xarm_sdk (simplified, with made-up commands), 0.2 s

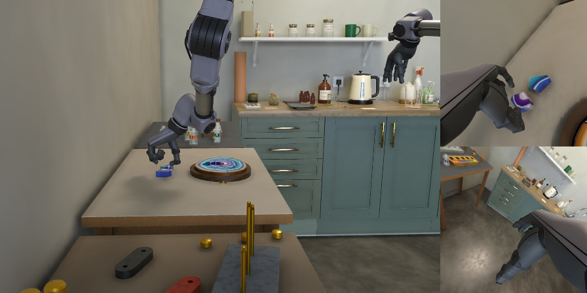R 344 -357 303, 0 0 -100, 100 0 0, 96, tips 15 -12 123, 26 105 124, 5 106 125, -16 106 122, -40 102 103. L 149 470 35, 0 0 -100, -35 -94 0, 28, tips 15 -17 109, 24 -76 110, 5 -44 74, -11 -40 66, -27 -37 59. Base. Camera -1198 334 375, 98 -4 -20, -4 -100 0
right.set_servo_cartesian([343.6, -357.4, 302.5, -180.0, 0.0, 90.0])
right.set_gripper_position(850)
right.move_thumb(15.0, -12.0, 123.1)
right.move_index(25.9, 105.4, 124.4)
right.move_middle(5.0, 106.3, 125.3)
right.move_ring(-16.1, 106.2, 121.7)
right.move_little(-39.7, 102.0, 103.2)
left.set_servo_cartesian([149.5, 470.2, 34.8, -180.0, -0.1, -20.6])
left.set_gripper_position(249)
left.move_thumb(15.5, -16.9, 108.5)
left.move_index(23.6, -76.4, 109.5)
left.move_middle(5.0, -43.6, 73.8)
left.move_ring(-11.3, -39.9, 65.6)
left.move_little(-27.0, -37.3, 59.2)
base.move(0.0, 0.0, 0.0)

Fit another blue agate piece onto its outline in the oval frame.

right.set_servo_cartesian([343.8, -357.5, 302.7, -180.0, 0.0, 90.1])
left.set_servo_cartesian([149.5, 470.2, 21.9, -180.0, -0.1, -21.0])
left.set_gripper_position(254)
left.move_thumb(15.7, -16.0, 108.5)
left.move_index(23.6, -76.8, 109.5)
left.move_middle(5.0, -43.6, 73.9)
left.move_ring(-11.5, -39.9, 65.7)
left.move_little(-27.3, -37.4, 59.0)
